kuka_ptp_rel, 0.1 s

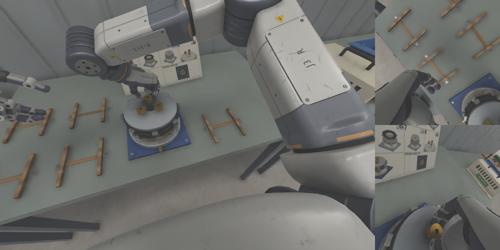R joints 114 2 -108 88 -87 105 -38, 524 -2 140, 1 -1 -100, 46 -89 1, 20, tips 13 27 124, 24 62 125, 5 63 125, -10 43 56, -22 42 51. L joints 115 64 -88 109 -62 100 -39, 445 227 252, -1 -76 -64, 0 -64 76, 70, tips 15 -4 124, 24 -89 125, 6 -89 125, -10 -40 66, -21 -39 60. Torso joints 592. Base. Head -17 53. Camera 122 -22 476, 58 -18 -80, -30 -95 0

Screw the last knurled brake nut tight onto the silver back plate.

R: PTP_REL {A1 1.67, A2 -0.41, A3 -1.04, A4 -0.23, A5 1.54, A6 -0.94, A7 -0.63}
R: GRIP(23.2)
R: SET_thumb({thumb_x -1.1, thumb_y -3.8, thumb_z 0.1})
R: SET_index({index_x 0.2, index_y 3.2, index_z 0.1})
R: SET_middle({middle_x 0.0, middle_y 3.2, middle_z 0.1})
L: PTP_REL {A1 -0.01, A2 0.09, A3 0.00, A4 0.06, A5 0.00, A6 -0.01, A7 -0.03}
L: GRIP(69.5)
